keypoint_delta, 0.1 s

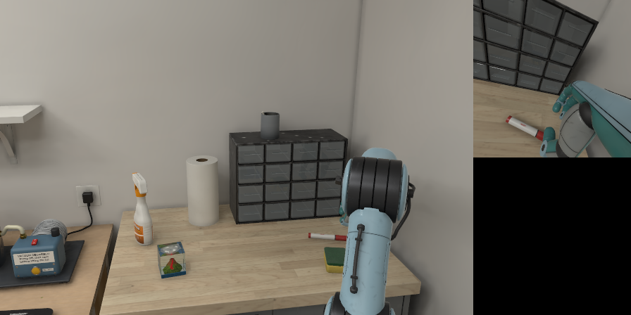R 341 595 1243, -24 96 15, 17 -11 98, 21, tips 20 29 128, 20 83 130, 8 52 88, -12 48 78, -25 46 71. Camera 671, 0 30 96, 100 0 0

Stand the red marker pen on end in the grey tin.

R511533499494498504496501495t500500500i500500500m500500499r500500499l500500500
